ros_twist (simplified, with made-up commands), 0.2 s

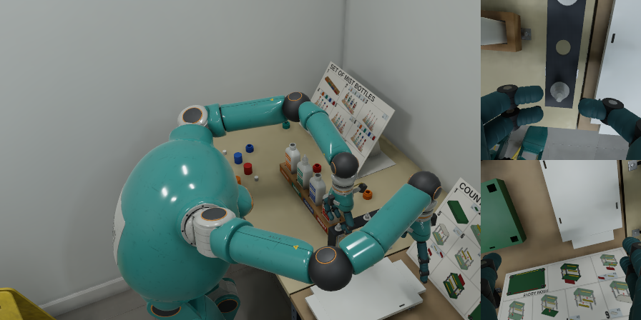R 551 -329 1030, 0 -1 -100, 0 100 -1, 126, tips 0 -75 146, 12 74 147, -12 74 147. L 436 -107 945, -1 3 -100, 23 -97 -3, 33, tips 0 25 129, 12 -24 130, -12 -25 130. Base. Camera 52 -1117 2078, 8 77 -63, 98 -17 -8

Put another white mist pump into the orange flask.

right_twist: {linear: {x: 0.000, y: 0.000, z: 0.000}, angular: {x: 0.00, y: 0.00, z: 0.00}}
right_gripper: {position: 0.126}
right_thumb: {thumb_x: 0.000, thumb_y: 0.000, thumb_z: 0.000}
right_index: {index_x: 0.000, index_y: 0.000, index_z: 0.000}
right_middle: {middle_x: 0.000, middle_y: 0.000, middle_z: 0.000}
left_twist: {linear: {x: 0.000, y: 0.000, z: -0.064}, angular: {x: 0.00, y: 0.00, z: 0.00}}
left_gripper: {position: 0.027}
left_thumb: {thumb_x: 0.000, thumb_y: -0.005, thumb_z: 0.000}
left_index: {index_x: 0.000, index_y: 0.012, index_z: 0.000}
left_middle: {middle_x: 0.000, middle_y: 0.013, middle_z: 0.000}
cmd_vel: {linear: {x: 0.000, y: 0.000}, angular: {z: 0.00}}
